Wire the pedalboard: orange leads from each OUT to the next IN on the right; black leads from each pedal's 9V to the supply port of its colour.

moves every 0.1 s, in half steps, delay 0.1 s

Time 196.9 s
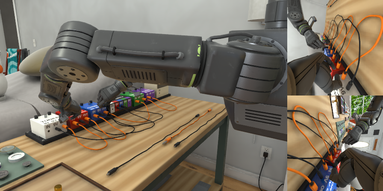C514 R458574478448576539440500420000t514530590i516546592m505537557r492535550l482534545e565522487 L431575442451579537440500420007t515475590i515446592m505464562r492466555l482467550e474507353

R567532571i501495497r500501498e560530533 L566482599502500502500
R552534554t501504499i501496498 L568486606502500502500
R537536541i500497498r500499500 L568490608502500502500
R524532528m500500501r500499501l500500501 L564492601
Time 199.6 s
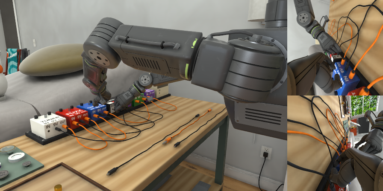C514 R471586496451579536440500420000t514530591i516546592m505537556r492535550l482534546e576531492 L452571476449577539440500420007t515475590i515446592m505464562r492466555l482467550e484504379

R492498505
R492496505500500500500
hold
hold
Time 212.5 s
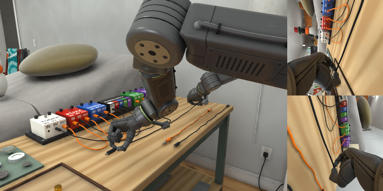C514 R568577503537577552418500558000t514530591i516545592m505537556r492534550l482534545e642520477 L483577389461577449580500440000t514469591i516454592m506463556r492465550l482466546e512498337

R502384498t500504498i500496498e504410496 L500382496i501504498e527412482
R502398498500500500500i500497498e503420492 L502398496i500503498e529424488
R500412498r500500501e501430490 L500414498e525438490
R500434498e503450492 L500436498
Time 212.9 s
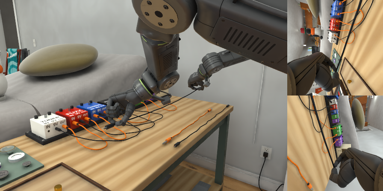C514 R568560503537577552418500558000t514530591i516545592m505537556r491535550l482534545e644506477 L482560389461577449580500439000t515469591i516454592m506464557r492465550l482466546e516485332

Re498468494 L500462498
hold
hold
hold
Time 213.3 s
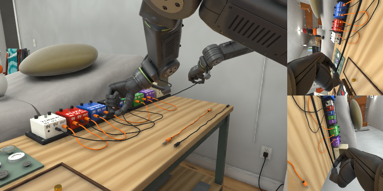C514 R568552503537577552418500558000t514530591i516546592m505537556r491535551l482534546e644499476 L482552389461577449580500439000t515469591i516454592m506464557r492465550l482466546e518479331

hold
hold
hold
L502500498
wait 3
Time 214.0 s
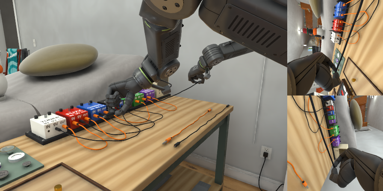C514 R568552503537577552418500558000t514530591i516546592m505537556r491535551l482534546e644499476 L482552389461577449580500440000t515469591i516454592m506464557r492465550l482466546e518479331

B502498500
B509491500
B519482500
B528472500
B536465499
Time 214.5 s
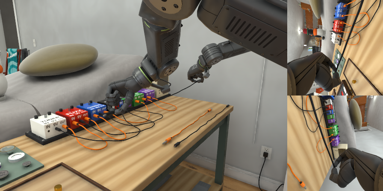C514 R567551507537576553418500558000t514530591i516546592m505537556r491535551l482534546e643499481 L482552392461577449580501440000t515469591i516454592m506464557r492465550l482466546e517480336

R504502506 B542459499
B546455500
B547454500
B546455500
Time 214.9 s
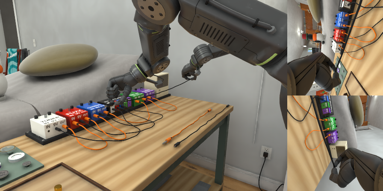C514 R564552531537577552418500558000t514530591i516546592m505537556r491535551l482534546e640499503 L478552417461577449580500439000t515469591i516454592m506464557r492465550l482466546e514480359

B542458499
B537463500
B529471500
B521480500
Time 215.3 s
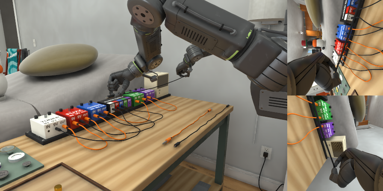C514 R561553554537577552418500558000t514530591i516546592m505537556r491535551l482534546e637499528 L475552440461577449580500439000t515469591i516454592m506464557r492465550l482466546e510479383

B511490499
hold
hold
hold
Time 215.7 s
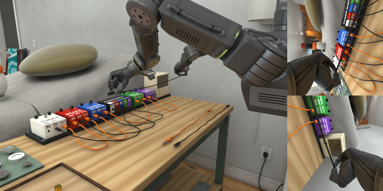C514 R559552565537577552419500558000t514530591i516546592m505537556r491535551l482534546e636499536 L473552450461577449579500439000t515469591i516454592m506464557r492465550l482466546e509479391

hold
hold
hold
hold
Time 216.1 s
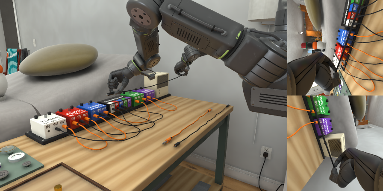C514 R559552564537577552419500558000t514530591i516546592m505537556r491535551l482534546e635499536 L473552449461577449579500439000t515469591i516454592m506464557r492465550l482466546e509479391

hold
hold
hold
R479500486500490500500 L510500523500510500500
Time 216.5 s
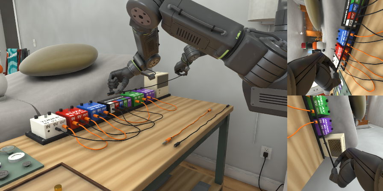C514 R559552564537577552419500558000t514530591i516546592m505537556r491535551l482534546e636499536 L473552449461577449579500439000t515469591i516454592m506464557r492465550l482466546e509479391

R456500472500478500500 L518502550500522500500
R431500458500466500500 L528504576500534500500
R420502452500458500500 L533508591500542500500e508510547
R416506449500454500500 L535514597500546500500e508512549
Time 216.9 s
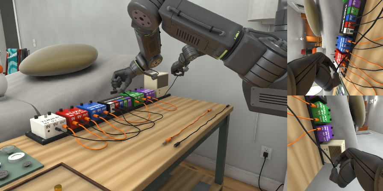C514 R552552560531577556412500548000t514530591i516546592m505537556r491535551l482534546e632499536 L476553458455577454571500430000t515469591i516454592m506464557r492465550l482466546e509480394

R418508449500452500500 L535518595502548500500
R420510452500452502500 L533522591502548500500t500496498
R424512452500452502500i501496498e462502493 L531526587502550500500i501504498
R427516456500452502500r500500499 L530530583502550500500t501495498m500499499
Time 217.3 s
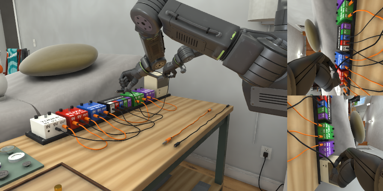C514 R539554553517577562403501526000t514530591i516546592m505537556r491535551l482534546e626499535 L481555472446577465554500416000t515469591i516454592m506464557r492465550l482466546e510482402

R431516458500452500500t501505498i501495498m500500499l500500499 L526534578502550500500i501505498m500499498r500499499l500500499
R435518463500452500500r500501498 L524536574502548500500t501495497
R439518465500452502500m500500498 L523538570502548500500r500499498
R442520469500452502500l500501499 L521540564500548500500m500500499l500500499
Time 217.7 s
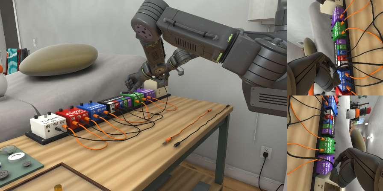C514 R525557546498577564400501496000t514530591i516545592m505537556r491535549l482534545e620500534 L485562488438577483526500403000t515469591i516454592m506463555r492465549l482466545e510487407

R446520472500452502500r500500499 L517542560500550500500
R450522476500452500500 L516542555502550500500
R454524478500452500500e469498490 L512542551502550500500
R455522480500452500500e469494488 L508542547502550500500
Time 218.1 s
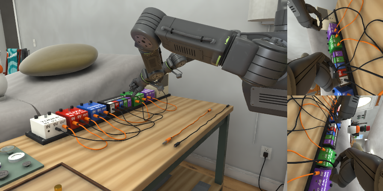C514 R517560542483577562404501473000t514530591i516545592m505537554r492536549l482535544e616502533 L488567498436576498502499400000t515470591i516454592m506463554r492464548l482466544e510494411

R459522483498452502500e467496487 L507542543502548500500
R463522487498452502500e465502487 L505542539500548500500
R465522491500452502500e470526494 L501542534500548500500
R466520495502454502500 L498538532500548500500
